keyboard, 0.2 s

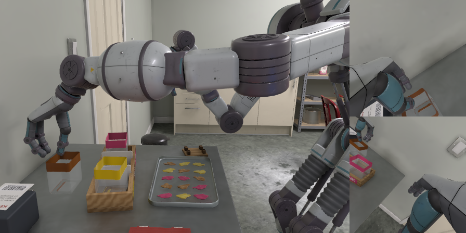R -75 209 1194, 0 100 0, -99 0 -10, 119, tips 21 -14 152, 30 130 154, 6 130 155. L -354 298 755, 1 100 0, 100 -1 -6, 22, tips 21 -36 153, 30 -79 154, 5 -79 155. Base. Camera 418, 0 26 97, 100 0 0

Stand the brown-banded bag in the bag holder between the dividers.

L> a1 f14 w1 x10 thumb -1 -6 1 index 0 4 1 middle 0 5 0
